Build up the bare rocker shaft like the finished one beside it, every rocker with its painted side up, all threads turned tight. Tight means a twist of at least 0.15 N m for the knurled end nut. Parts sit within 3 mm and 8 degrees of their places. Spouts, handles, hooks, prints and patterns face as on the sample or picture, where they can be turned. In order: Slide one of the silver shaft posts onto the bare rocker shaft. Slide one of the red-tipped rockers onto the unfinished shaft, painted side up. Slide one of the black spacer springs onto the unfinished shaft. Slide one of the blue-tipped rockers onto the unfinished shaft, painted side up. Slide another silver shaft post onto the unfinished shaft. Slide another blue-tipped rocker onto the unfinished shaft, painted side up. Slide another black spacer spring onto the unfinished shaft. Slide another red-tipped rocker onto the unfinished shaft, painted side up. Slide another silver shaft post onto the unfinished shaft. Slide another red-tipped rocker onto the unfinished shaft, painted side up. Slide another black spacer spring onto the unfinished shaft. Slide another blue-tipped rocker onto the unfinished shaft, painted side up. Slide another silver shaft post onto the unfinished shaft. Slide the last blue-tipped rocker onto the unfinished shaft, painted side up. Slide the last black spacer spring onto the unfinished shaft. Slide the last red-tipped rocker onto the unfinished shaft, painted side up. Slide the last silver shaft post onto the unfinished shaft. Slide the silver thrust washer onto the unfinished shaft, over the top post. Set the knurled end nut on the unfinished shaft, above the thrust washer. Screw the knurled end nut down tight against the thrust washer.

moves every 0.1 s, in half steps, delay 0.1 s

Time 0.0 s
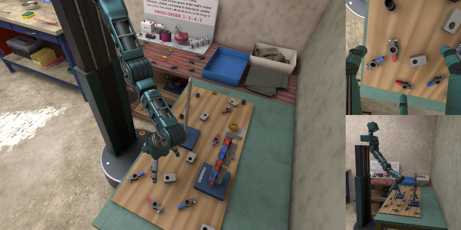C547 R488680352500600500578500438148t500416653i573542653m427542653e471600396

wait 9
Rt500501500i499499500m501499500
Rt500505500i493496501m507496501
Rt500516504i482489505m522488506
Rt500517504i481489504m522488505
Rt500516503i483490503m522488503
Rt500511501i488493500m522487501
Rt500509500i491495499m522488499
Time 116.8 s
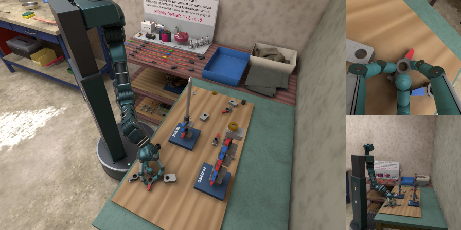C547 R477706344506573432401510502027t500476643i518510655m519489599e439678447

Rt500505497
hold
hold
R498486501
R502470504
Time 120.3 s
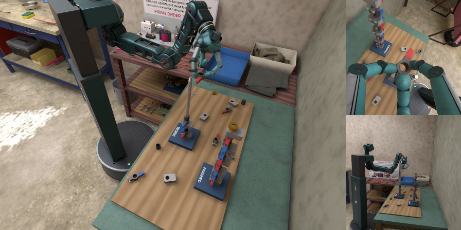C547 R527607401479573435409510541027t500478642i519511656m519489599e498625460

R474502511
R463504516
R460506518499500503500
R469514514
R484522508
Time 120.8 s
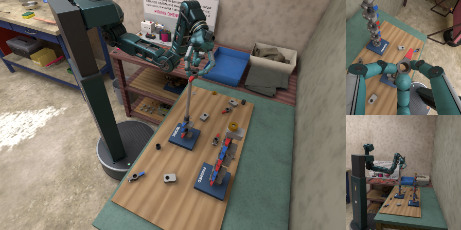C547 R520607404479573435409510541027t500478642i519511656m519489599e497629460

R495528503
R498532501
R500530500
R498524501
R498514501t500499502
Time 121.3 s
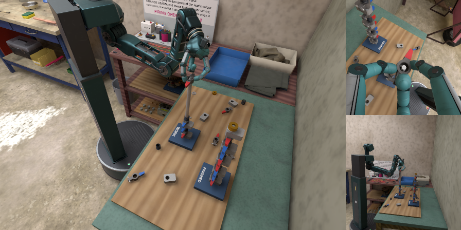C547 R518615405478573435409509541027t500478641i519511656m519489599e496637461

R500504500t500500503
hold
Rt500503501
R500502500t500504499
R499514498t500505497
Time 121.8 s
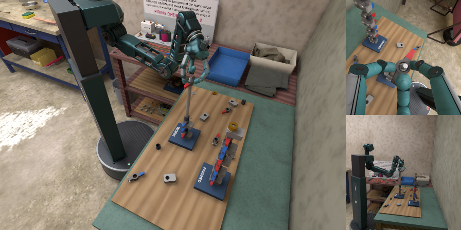C547 R518617405478573435409509541027t500476645i518510655m519489599e495638461

R499532498
R499560498
R499584498
R499598498500498500500
R499604498
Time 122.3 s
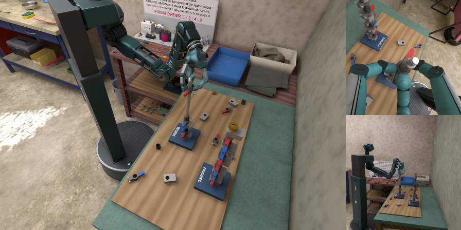C547 R518629405478573435409509541027t500478643i519511656m519489599e492649463

R497608499
R498604501500498500500
R500590500
R499574498
R499550498
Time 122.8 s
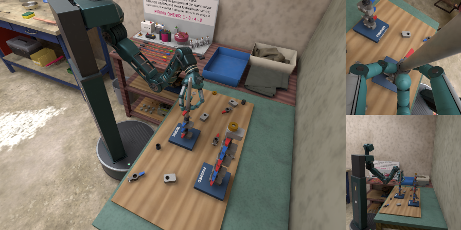C547 R518656405479573435408509539027t500478643i519511656m519489599e481670469

R498530501
R500512500
hold
hold
Rt500492501i505503500
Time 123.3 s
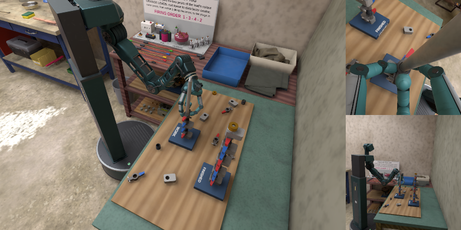C547 R518664405479573435408509539027t500478643i519511656m519489599e478675472

Rt500490502i504502499
Ri504502499
Rt500494501i504502499
R498500501t500499500i504502499
Rt500501500i504502499
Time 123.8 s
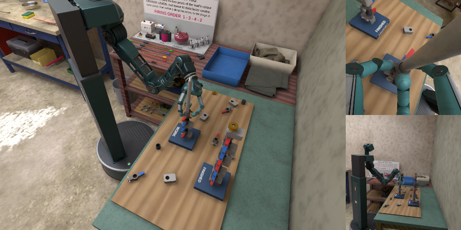C547 R518664405479573435408509539037t500468645i523514655m519489599e478674471

R500500500t500502500i504502499
Ri504502499
Rt500501500i504503499
Ri505503499
Ri506503500
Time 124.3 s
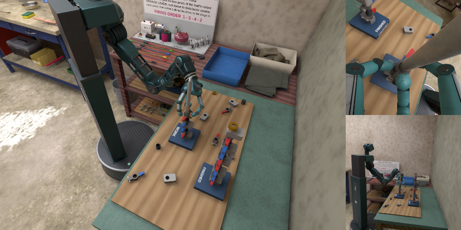C547 R518664405479573435408509539040t500470645i529517653m519489599e478675471

Ri506504500
R500498500t500498502i509505500
R499486503
R502474513500498500500
R512470541
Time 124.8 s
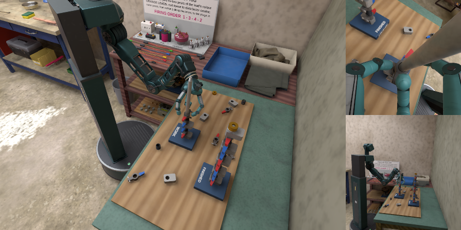C547 R518662405479573435408509539049t500468647i539522653m519489599e478674471

R524478573502498499500
R540496587501496497500t500501500
R552516590499492498500
R562532583500488500500
R569538575502484499500
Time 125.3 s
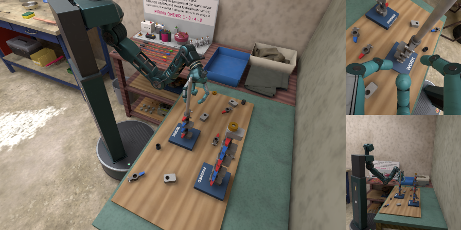C547 R528661425484573434407510534049t500468647i540523653m519489599e483673481

R571544569502482499500
R572544567501480497500
R575546565501476497500
R575546565501476497500
R575546565501476497500
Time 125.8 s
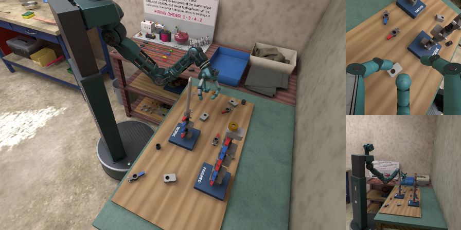C547 R548673443497574432402511516049t500469647i540523653m519489599e484676493

R575544565502474499500
R575544563502472499500
R575544563501472497500
R575544563501472497500
R575542565501472497500
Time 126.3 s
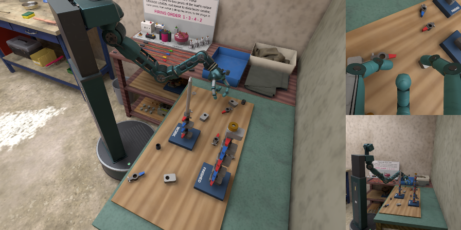C547 R570685461514574434401512493049t500469647i540523653m519489599e486675500

R572538562501472497500
R566534556502474499500
R549526540502480499500
R531516527501486497500
R515506512
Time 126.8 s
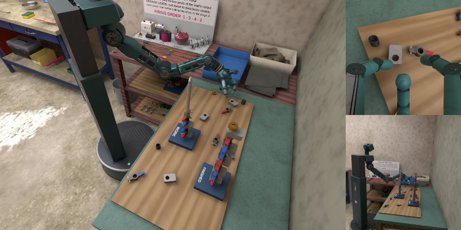C547 R587694475528575439405512472049t500469647i540523653m519489599e490671504

hold
hold
hold
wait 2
R504506496t500501499
R512512489
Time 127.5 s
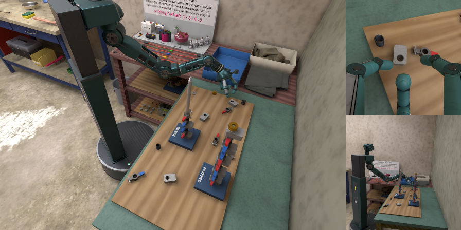C547 R588695476529574440405513470049t500469647i540523653m519489599e490670504

R520524483t500501499
R525536478t500500499
R519538484
R509532491
R503526496
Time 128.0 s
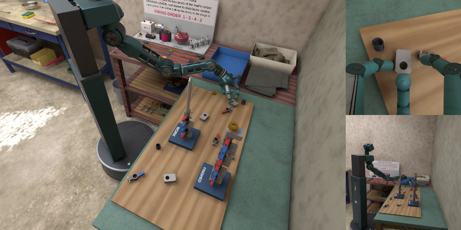C547 R593702472529574440405513470049t500470645i540523653m519489599e493667502

R499520498
hold
hold
R500500500
hold
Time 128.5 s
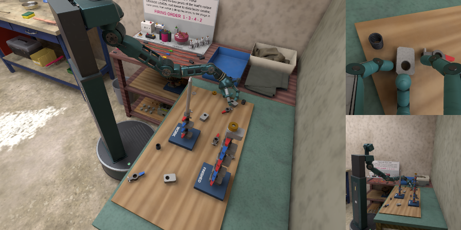C547 R593706471529574440405513470049t500469645i540523653m519489599e493667502

Rt500505500i492495500
Ri494496503
Ri494496503
Rt500503498i494496502
Rt500503497i491495501
Rt500502499i490494500
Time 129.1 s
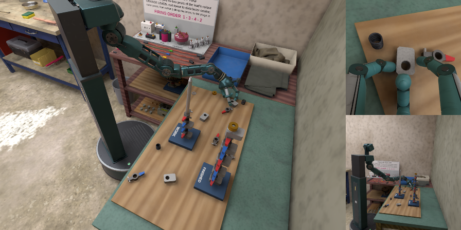C547 R593706471529574440405513470039t500475644i532518655m519489599e493667502

Rt500499501i490494499
Ri488493498
Rt500499500i488493497
Rt500502498i487492496
Rt500503497i486492495
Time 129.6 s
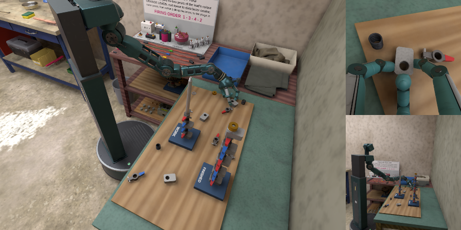C547 R593706471529574440405513470033t500473645i523513656m519489599e493667502

Rt500505496
Rt500507496
R500500500t500509495
R500488500
R498472496501504502500
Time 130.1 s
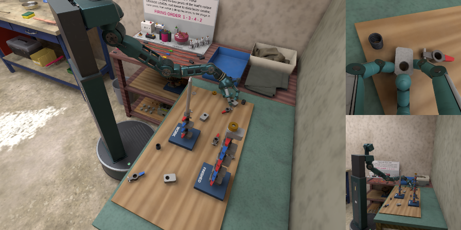C547 R593706471529574440405513470032t500474642i522513656m519489599e493667502

R490448485500510500500t500501503
R479428472500514500500t500504503
R467422456500514500500t500506502
R459420447500512500500t500511498
R456424444500512500500t500513495
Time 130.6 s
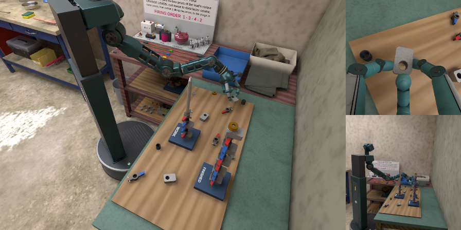C547 R587690464523575438403513479033t500472647i522512656m519489599e493666500

R457424441500512500500t500510495
R457424441498510501500
R455424442498510501500
R455424442500512500500
R455424442500512500500
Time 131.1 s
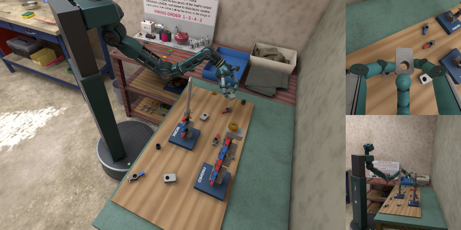C547 R575669448517575436402513489032t500476645i524514656m519489599e493666493

R455424442498512501500
R453426443498512501500
R453426443498512501500
R453426443500512500500
R453424443500514500500
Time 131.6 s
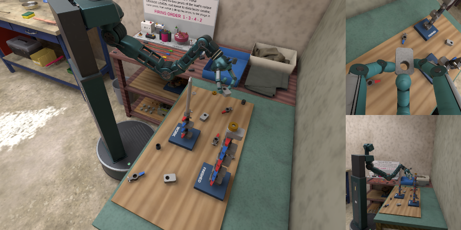C547 R562649433510574434401513499032t500476645i524514656m519489599e496659484

R451426444500514500500
R450426445498516501500
R449426443498516501500
R447428444500518500500
R447428444500520500500
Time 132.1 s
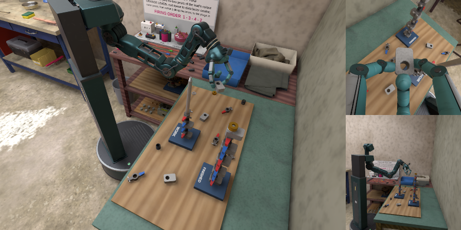C547 R548629417501574433402513513032t500476645i524514656m519489599e498647473

R445430445498522501500
R443432446498522501500
R443436450500522500500
R446442456500524500500
R460458469498520501500
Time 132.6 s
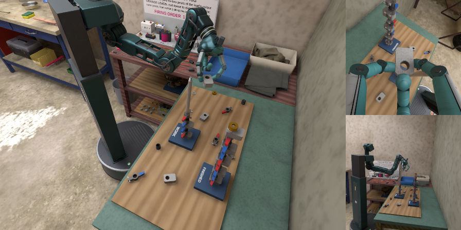C547 R532611403487574434407513533032t500476645i524514656m519489599e498631462

R475474481498512501500
R489488492500506500500
R497496499500502500500
hold
hold
R488500508
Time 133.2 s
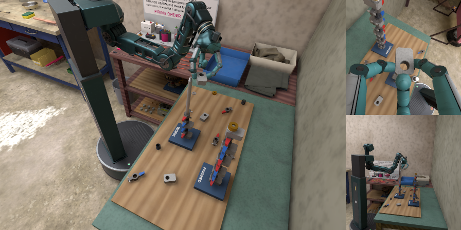C547 R527607399481574435410513541032t500476645i524514656m519489599e497625459

R475500517499498498500
R465502524499496498500
R463504525499496498500
R471512519499496498500
R481520512499498498500
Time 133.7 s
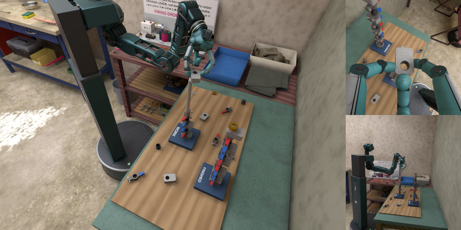C547 R521607404484574434409515538032t500476645i524514656m519489599e496630460

R491528505499498498500
R498532501500498500500
R498540501500492500500
R496546502500484500500
R496550500500474500500
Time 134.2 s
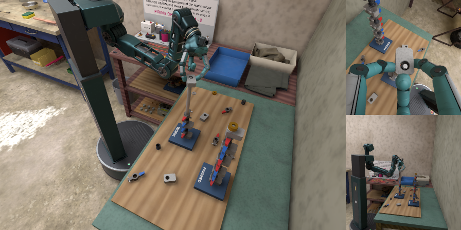C547 R519615406488573433407516534032t500476645i524514657m519489599e494639460

R496550500500466500500
R493550499500462500500
R493550499501462502500
R495548498503462501500
R495548498502462499500
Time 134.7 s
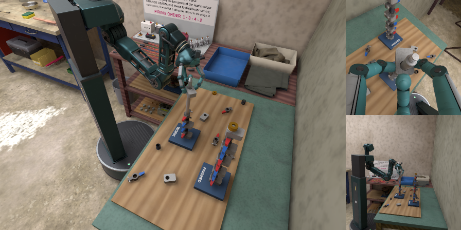C547 R518629406508573432401516505032t500476645i524514657m519489599e484654455

R494548496500462500500
R494548496500462500500
R494548496502462499500
R496548496502462499500
R496550496500462500500
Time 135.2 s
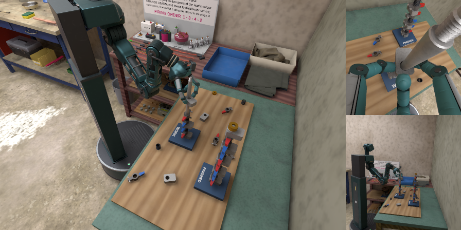C547 R517642405531573439406516470032t500476645i524514657m519489599e469665450

R496550497500464500500
R496552496500464500500
R496548496500468500500
R496538497502478499500
R499526498502488499500
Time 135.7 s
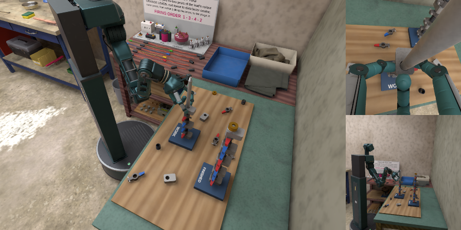C547 R516656404549573453421515441032t500476645i524514657m519489599e457673449

R500514500
hold
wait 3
R500498500
hold
R500498500
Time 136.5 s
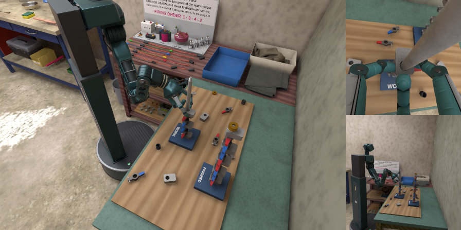C547 R516659404552573456424516437032t500476645i524514657m519489599e455675450

hold
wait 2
Rt500483503i507504499
Rt500485502i507504498
Rt500487500
Rt500495500i507504498
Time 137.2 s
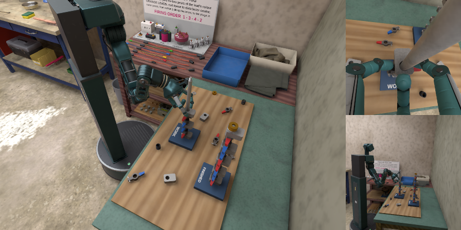C547 R516659404552573456424516437041t500465647i527515655m519489599e455675450

Rt500501500i505503498
Rt500503500i503502498
Rt500504500
Rt500503499
hold
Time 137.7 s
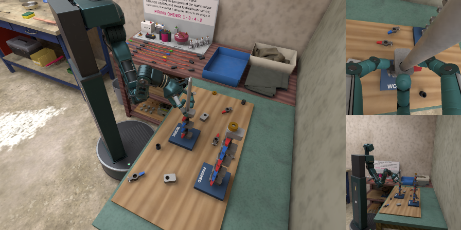C547 R516659404552573456424516437047t500464646i533519653m519489599e455675450

hold
R488498504t500500501
R474496511500502500500t500500501
R460498532504510500500
R456504554510516497500
R479518573512518496500
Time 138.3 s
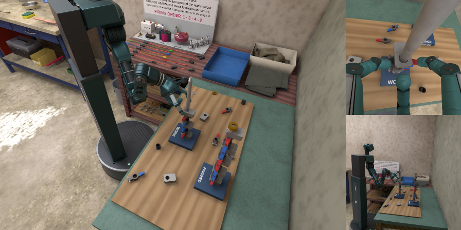C547 R511658407551574455422517440047t500465647i534519652m519489599e453677451

R512532581512516496500
R544540578512510496500
R562544569511504495500
R571546560511500495500
R574544557511500495500
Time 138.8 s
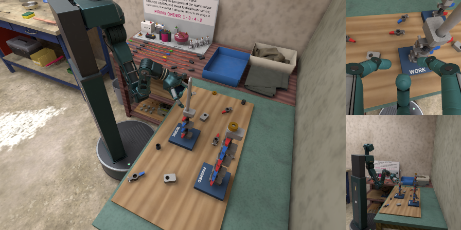C547 R516667427549576457417526451047t500465647i534519652m519489599e455686466

R577542555511498495500
R581542553511498495500
R582542551511498495500
R582540551512498494500
R582540551512498494500
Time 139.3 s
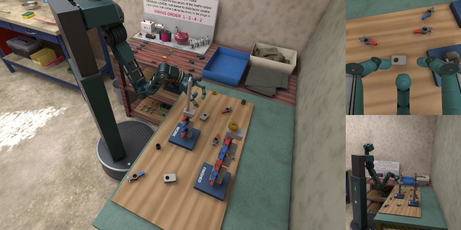C547 R538679442552578466418534454047t500465647i534519652m519489599e459690479

R582538551512498494500
R583536550512498492500
R583536550512498492500
R580534547511498495500
R573528542511498495500
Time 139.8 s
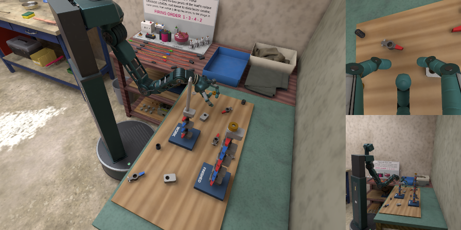C547 R560689455557578475421544457047t500465647i534519652m519489599e464689485

R554520531508500494500
R532512520504500496500
R513506509
R504500503
R502498499502500499500
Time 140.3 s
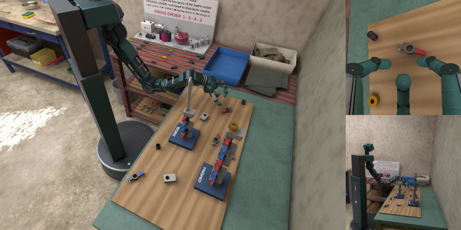C547 R573695463559578480423548459047t500465647i534519652m519489599e469687488

hold
R502500499
R508508494
R515518490
R513536491
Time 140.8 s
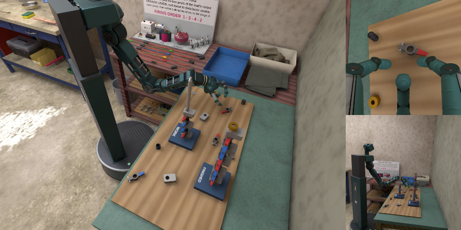C547 R574695462560578481423549460047t500465647i534519652m519489599e469687487

R510548493
R510540484
R513520473
R520506465
R529502465
